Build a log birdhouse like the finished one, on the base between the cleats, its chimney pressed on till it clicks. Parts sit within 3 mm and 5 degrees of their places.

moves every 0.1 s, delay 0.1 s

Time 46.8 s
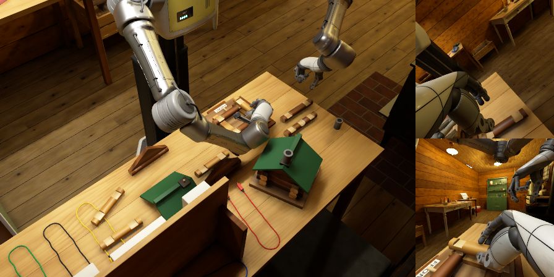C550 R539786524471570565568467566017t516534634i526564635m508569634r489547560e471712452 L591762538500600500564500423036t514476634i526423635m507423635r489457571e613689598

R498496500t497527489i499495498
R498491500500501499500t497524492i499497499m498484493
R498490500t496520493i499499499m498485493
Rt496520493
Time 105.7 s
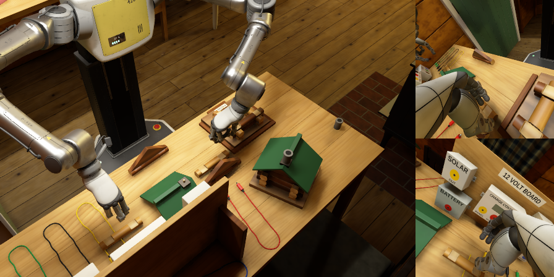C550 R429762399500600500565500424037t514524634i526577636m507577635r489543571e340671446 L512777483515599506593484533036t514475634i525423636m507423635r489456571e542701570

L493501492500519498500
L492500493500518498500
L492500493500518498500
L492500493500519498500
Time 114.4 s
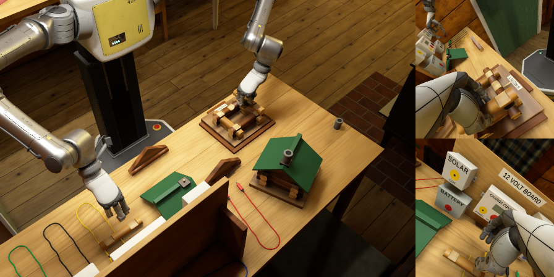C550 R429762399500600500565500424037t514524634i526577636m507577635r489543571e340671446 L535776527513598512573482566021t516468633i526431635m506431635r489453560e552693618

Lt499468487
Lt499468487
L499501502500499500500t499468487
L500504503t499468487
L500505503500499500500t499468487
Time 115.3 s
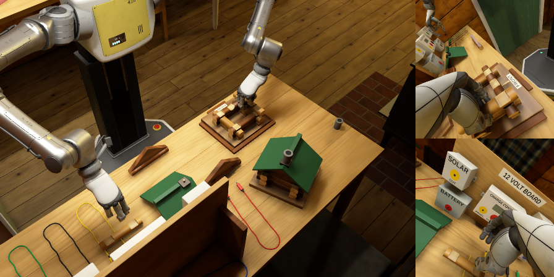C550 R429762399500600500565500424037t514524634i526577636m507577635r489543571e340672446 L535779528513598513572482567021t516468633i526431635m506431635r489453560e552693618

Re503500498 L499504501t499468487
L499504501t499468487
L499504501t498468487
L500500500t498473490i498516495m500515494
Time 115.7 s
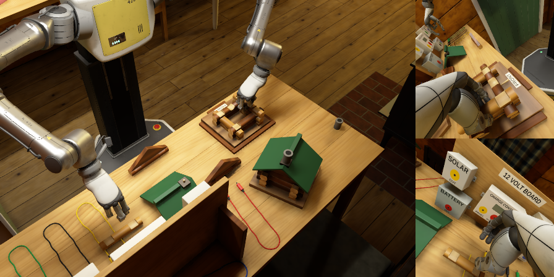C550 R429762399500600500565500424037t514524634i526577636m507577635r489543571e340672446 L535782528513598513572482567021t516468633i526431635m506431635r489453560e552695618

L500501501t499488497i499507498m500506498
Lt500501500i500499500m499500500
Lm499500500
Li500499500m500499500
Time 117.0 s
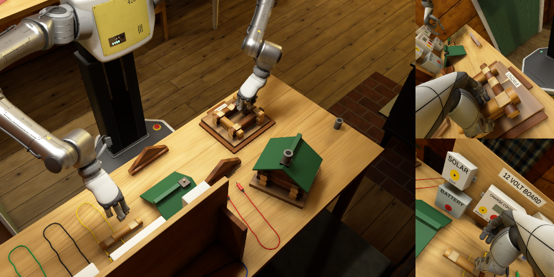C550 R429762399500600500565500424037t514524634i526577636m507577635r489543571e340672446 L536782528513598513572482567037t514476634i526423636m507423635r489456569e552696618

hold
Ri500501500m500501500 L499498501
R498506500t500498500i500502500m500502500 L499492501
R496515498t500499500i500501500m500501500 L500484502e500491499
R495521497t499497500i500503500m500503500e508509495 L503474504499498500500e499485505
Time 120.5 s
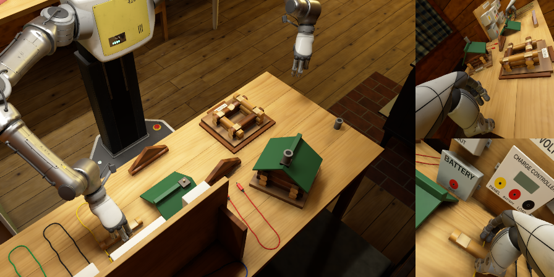C550 R427793397500600501565501424041t514523634i526579636m507581635r489544571e350686441 L584766562500600500511500599037t514476634i526423636m507423635r489456571e542683652

R499507501t500497500i500500501m500499500
Ri500501500
Rt500498501i500501500
Rt500500501i500497500m500499501
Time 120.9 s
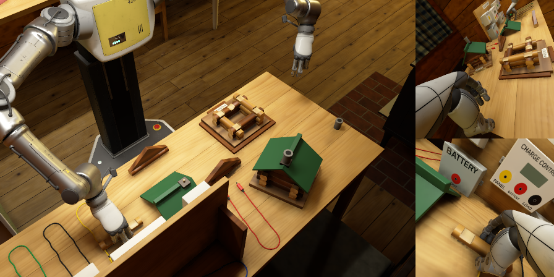C550 R427797397500600500566500424037t514524633i526577636m507578635r489544572e351689440 L584766562500600500511500599037t514476634i526423636m507423635r489456571e542683652

Rt501504500i500493500m500496500
Rt501507500i500490500m500492500
Rt502510500i500489500m500490500
Rt502510500i500494500m500490500
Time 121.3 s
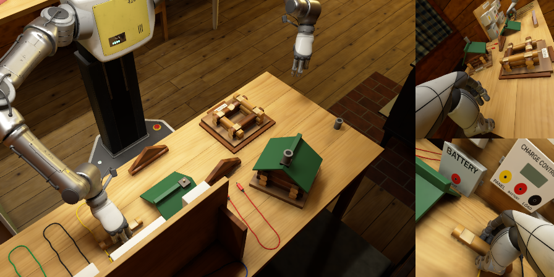C550 R427797397500600500566500424028t515528634i526570636m507572635r489544572e351688440 L584766562500600500511500599037t514476634i526423636m507423635r489456571e542683652

Rt500499500i500499500m500495500
Rt500506498i499494498m500497498r500500499
Rt502520493i498488496m499492495r500500497
Rt504533487i497483494m499487493
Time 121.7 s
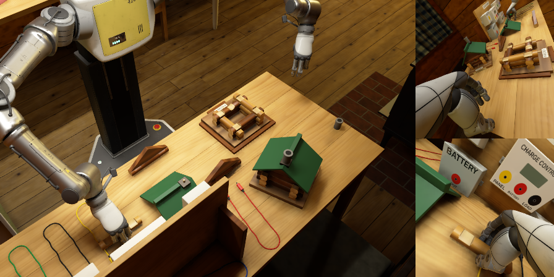C550 R427797397500600500566500424023t515529634i526567636m507568635r489544571e351688440 L584766562500600500511500599037t514476634i526423636m507423635r489456571e542683652

Rt504537485i497482493m499485493r500500497
Rt504535486i497481493m499484493r500500497
Rt504535486r500500497
Rt504535486r500500497
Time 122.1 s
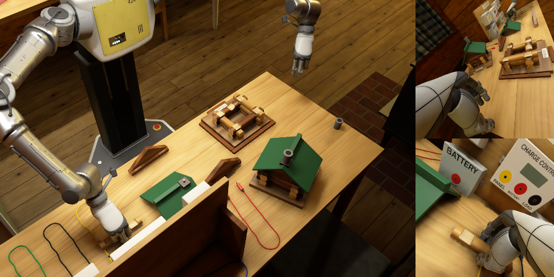C550 R427797397500600500566500424020t515531634i526567636m506567635r489544567e351688440 L584766562500600500511500599037t514476634i526423636m507423635r489456571e542683652

Rt503534486r500500497
Rt503533487i497482493m500485493r500501497
R500498501t503531488i497483494m500486494r500501497
R500489501t503530489
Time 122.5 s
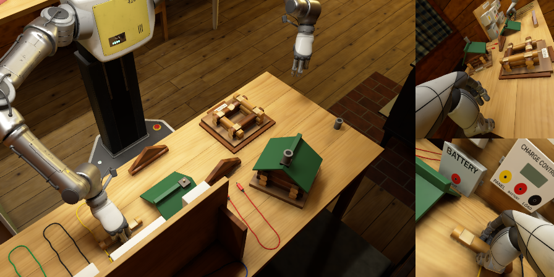C550 R427797397500600500566500424020t515531634i526567636m507567635r489544563e351688440 L584766562500600500511500599037t514476634i526423636m507423635r489456571e542683652

R500477502500501500500t503530489m499487494r500501498
R501463504500506500500t502529489
R504453508500511500500t502529489i498484494r500501499e496475505
R510449514500513500500t502529489r500501499e500474505
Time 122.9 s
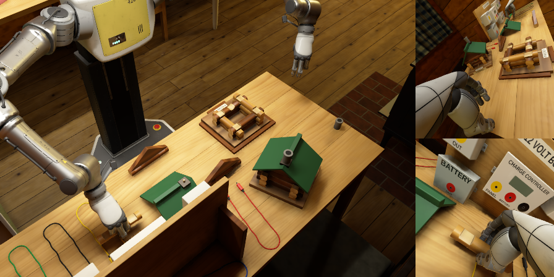C550 R428785397500600500561500421020t515531634i526567636m507567635r489545561e348683442 L584766562500600500511500599037t514476634i526423636m507423635r489456571e542683652

R515450520500513500500t502529489e503475505
R519454526500514501500t502529489
R523458530501514501500t502529490
R526463534501513500500t502529490
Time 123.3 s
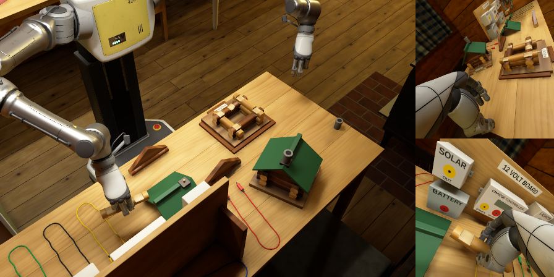C550 R435764407500600500543500410020t515531634i526567636m507568635r489546560e348672444 L584766562500600500511500599037t514476634i526423636m507423635r489456571e542683652

R528468537500513500500t502529490
R529472539500514501500t502529490m499487495
R531475540501514501500t502529490i497485495e546483501
R532478542501514501500t502529490
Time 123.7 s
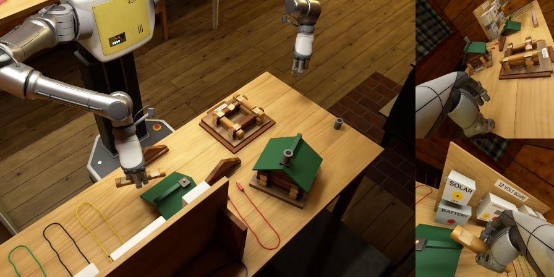C550 R448751422501600500524500403020t515531634i526567635m507567635r489546560e359665444 L584766562500600500511500599037t514476634i526423636m507423635r489456571e542683652

R533481543500514501500t502529490
R533485543500513500500t502528490
R533487543500513500500t502527490m499488494
R532490544501513500500t502527491e558494515
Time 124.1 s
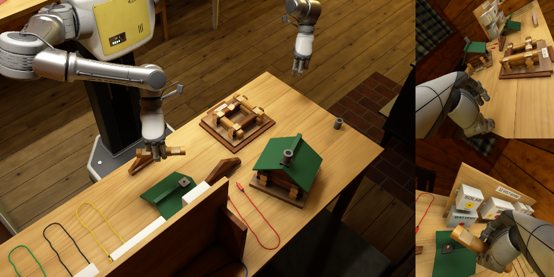C550 R462743441501600500503500400020t515531634i526567636m507568635r489546560e380659447 L584766562500600500511500599037t514476634i526423636m507423635r489456571e542683652

R533492544501513500500t502527491i497485495
R533495544500514500500t502527491m499488495
R533497544500514500500t502528490
R533500543501513500500t502528490
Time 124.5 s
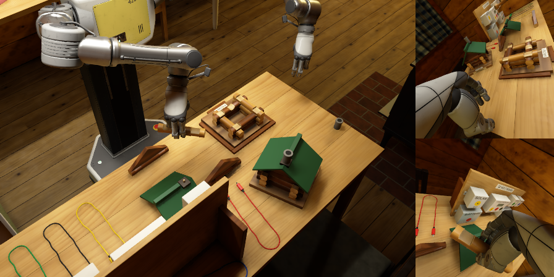C550 R475741458500600500485500401020t515531634i526567636m507567635r489546560e404657454 L584766562500600500511500599037t514476634i526423636m507423635r489456571e542683652

R533503543501513500500t502528490
R532505543500513500500t502528490
R532508543500513500500t502528490
R532512542500513499500t502528490
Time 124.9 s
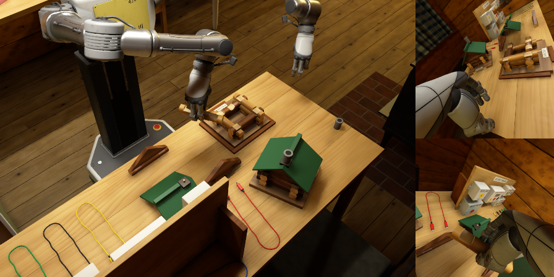C550 R492742479500600500462500407020t515531634i526567636m507568635r489546560e427661466 L584766562500600500511500599037t514476634i526423636m507423635r489456571e542683652

R530516541500513499500t502528490e543516541
R529520540500513499500t502528490e541516545
R528524537500513499500t502528490e537525543
R525532533500513499500t502528490e532539537
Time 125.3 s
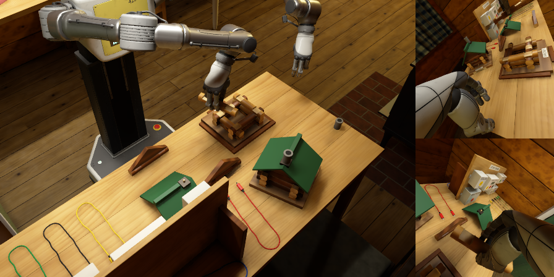C550 R505749495500600500446500416020t515531634i526567636m507568635r489546560e446668484 L584766562500600500511500599037t514476634i526423636m507423635r489456571e542682652

R520539528500513499500t502528490e526545533
R513544519501512499500t502528490e520548526
R507544511501511499500t502528490e513546519
R502534504500507499500t502528490e507533513
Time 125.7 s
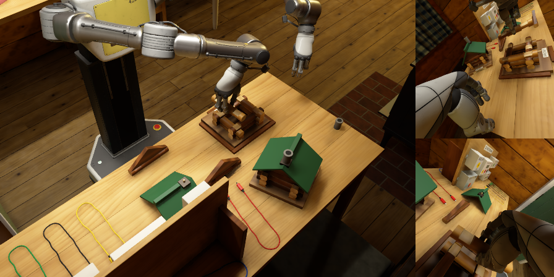C550 R515766508499600500430500428020t515531634i526567636m507568635r489546560e458686499 L584766562500600500511500599037t514476634i526423636m507423635r489456571e542682652

R499522500t502528490e503521506
R498510500t502528490e502511503
R498502500t502528490
Rt502528490
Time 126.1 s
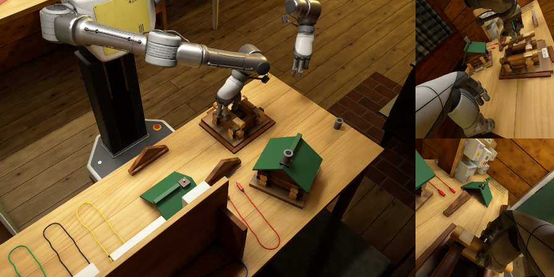C550 R516777509500600500426500433020t515531634i526567636m507568635r489546560e460695502 L584766562500600500511500599037t514476634i526423636m507423635r489456571e542682653

Rt502528490
Rt502528490
Rt502528490
R497499499t502528490
R497498498t501528490
Rt501528490
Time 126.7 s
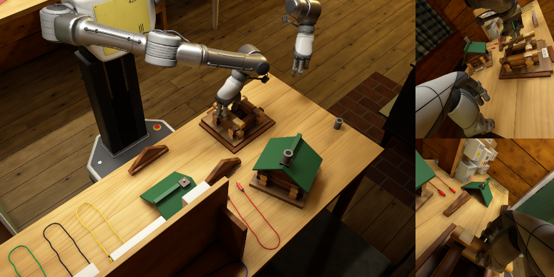C550 R515777509500600500426500433020t515531634i526567636m507568635r489546560e459695501 L584766562500600500511500599037t514476634i526423636m507423635r489456571e542682652

Rt501528490
Rt501528490
Rt501528490
R498500501t501528490
R497503501500501499500t501528490
R497504501499501499500t501528490
R497504501499501499500t501528490
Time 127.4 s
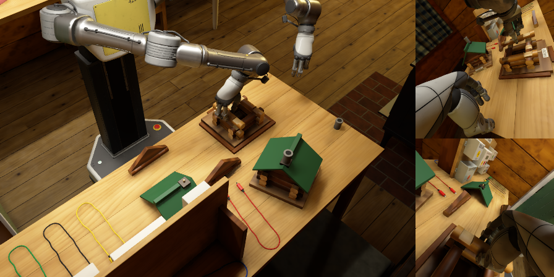C550 R515778509501600500426501433020t515531634i526567636m507568635r489546560e459696501 L584766562500600500511500599037t514476634i526423636m507423635r489456571e542682652

R498504501t501528490
R498505500t501528490
R498505500t501528490
R498504500t501528490
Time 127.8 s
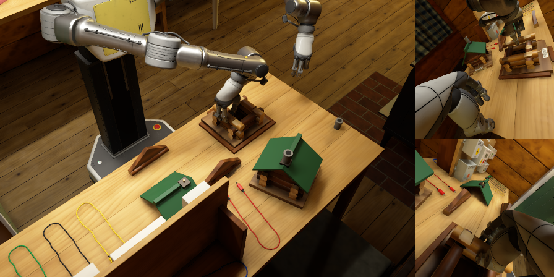C550 R515780509501600499425501434020t515531634i526567636m507568635r489546560e459697501 L584766562500600500511500599037t514476634i526423636m507423635r489456571e542682652

R498503500t501528490
R498503501t501528490
R498503501t501528490
R498502500t501523492i498488496m499490496
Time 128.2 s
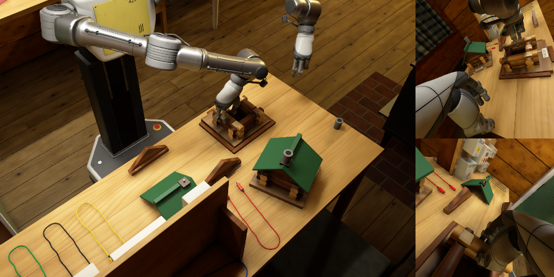C550 R515782509501600499425501434020t515531634i526567636m507568635r489546560e460698501 L584766562500600500511500599037t514476634i526423636m507423635r489456571e542682652

Rt500509498i499495499m500496499
Rt500499500i500501500m500501500
hold
Ri500501500m500501500
Rt500500499i500501500m500501500
Rt500498500i500503500m500503500
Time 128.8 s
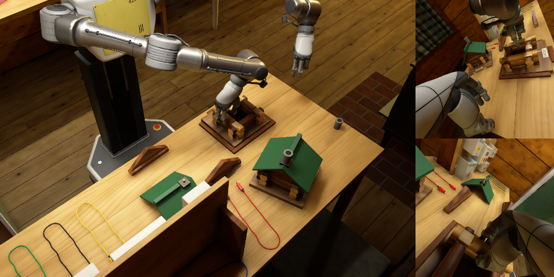C550 R515783509501600499425501434024t515528634i526569636m507569635r489546560e460699502 L584766562500600500511500599037t514476634i526423636m507423635r489456571e542682652

Rt499495500i500508500m500507500r500499503
Rt499493500i500508499m500507500r500499506
Rt499496500r500499506
Rt500499500r500499506
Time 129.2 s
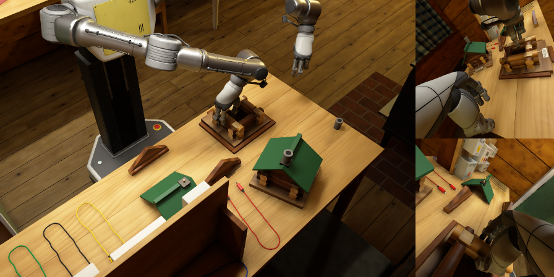C550 R515783509501600499425501434037t514523634i526576635m507576635r489545564e460699502 L584766562500600500511500599037t514476634i526423636m507423635r489456571e542682652

Rt500502500r500499505
Rr500499504
hold
hold
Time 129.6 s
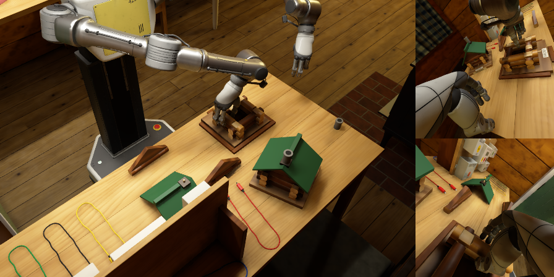C550 R515783509501600499425501434037t514524634i526578635m507577635r489544570e460699502 L584766562500600500511500599037t514476634i526423636m507423635r489456571e542682652

R498489500r500500501
R498479499500499500500m500501500
R497473491500494500500
R494471481500489500500t500499500
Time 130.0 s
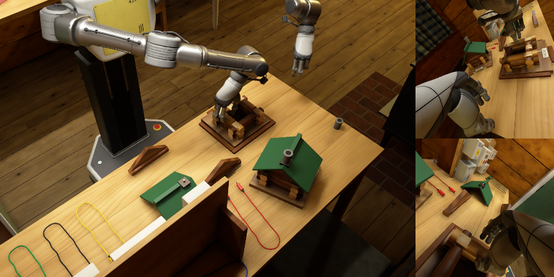C550 R515779509501600499426501433037t514524634i526578635m507577635r489544571e459696501 L584766562500600500511500599037t514476634i526423636m507423635r489456571e542682652

R490476472500485500500
R486483466500482500500i500501500m500501500
R483488463500481500500
R481490463500481500500t500499500
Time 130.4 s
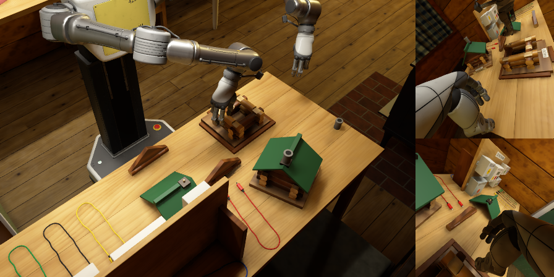C550 R511768496502600500445501416039t514523634i526578635m507578635r489544571e453683489 L584766562500600500511500599037t514476634i526423636m507423635r489456571e542682652

R478492465500481501500
R475493467500482501500t500499500i500501500m500501500
R472494469500482500500t500499500
R469495471500482500500t500499500i500501500m500501500
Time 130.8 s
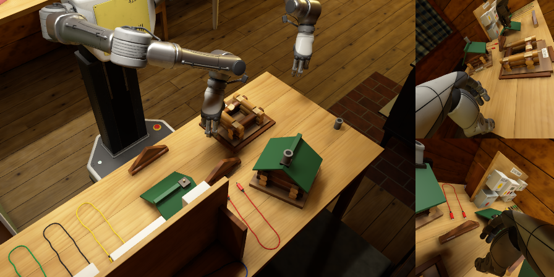C550 R503765482501600500468501405040t514523634i526579635m507579635r489544571e441674475 L584766562500600500511500599037t514476634i526423636m507423635r489456571e542682652

R465496474500481501500t500499500
R463497478500481501500t500499500i500501500m500501500
R461498482500482500500t500499500
R460498486499482500500
